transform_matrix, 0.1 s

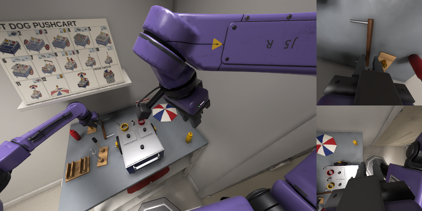R 300 -148 422, 2 -42 -91, -91 -38 15, 23. L 646 297 65, 24 -10 -97, -22 96 -16, 25. Base. Head -12 43. Camera 132 -16 655, 71 -15 -68, -21 -98 0
right matrix: 0.408 -0.913 0.021 0.300 -0.827 -0.379 -0.416 -0.148 0.388 0.152 -0.909 0.422; gripper: 0.023
left matrix: -0.946 -0.218 0.238 0.646 -0.248 0.963 -0.104 0.297 -0.207 -0.158 -0.966 0.065; gripper: 0.025
base: 0.000 0.000 0.000
head: -0.209 0.751

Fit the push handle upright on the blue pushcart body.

right matrix: 0.407 -0.913 0.020 0.300 -0.827 -0.379 -0.415 -0.149 0.386 0.152 -0.910 0.422
left matrix: -0.920 -0.301 0.250 0.663 -0.330 0.940 -0.083 0.294 -0.210 -0.159 -0.965 0.069
